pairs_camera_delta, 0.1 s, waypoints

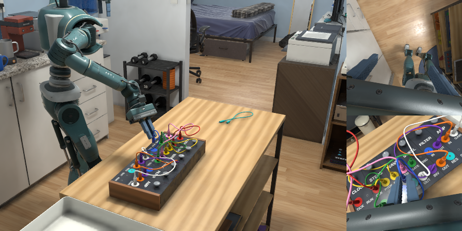R -86 78 1509, 43 89 -17, -77 26 -58, 11. L -399 -595 2204, -1 91 41, 52 35 -78, 110. Base. Camera 1621, 1 -91 -41

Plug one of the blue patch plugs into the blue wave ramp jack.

R: position x=+0 y=+14 z=+24 rotation rx=+0.1 ry=+0.2 rz=-0.4 grip=-11 | L: position x=+0 y=+0 z=+0 | base forward=+0 left=+0 turn_left=+0.0
